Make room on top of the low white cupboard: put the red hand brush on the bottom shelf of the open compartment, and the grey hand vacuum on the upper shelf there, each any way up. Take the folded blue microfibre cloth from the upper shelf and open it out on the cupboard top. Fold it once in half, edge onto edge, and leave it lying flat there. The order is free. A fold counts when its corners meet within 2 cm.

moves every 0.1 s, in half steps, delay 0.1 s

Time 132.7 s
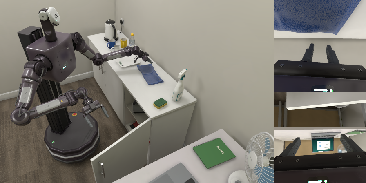C540 R450731455556557440573500568110e342705440 L545748664571567522470500595033e419727638

L528496409500494500500
L530496409500496498500
L530498411500496498500
L528500411500494500500
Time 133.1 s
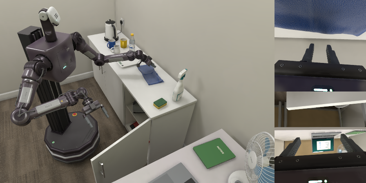C540 R450731454556557440573500568110e342705440 L552748644570567525466500594033e425724633

L528500411500494500500
L530504409500496500500
L530506409500496500500
L528506415500496498500
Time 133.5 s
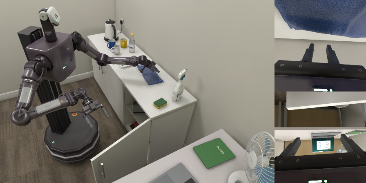C540 R450731454556557440573500568110e342705440 L559749624568567528462500592033e434719625

L522504430500496498500
L516502447500496500500
L507500471
hold
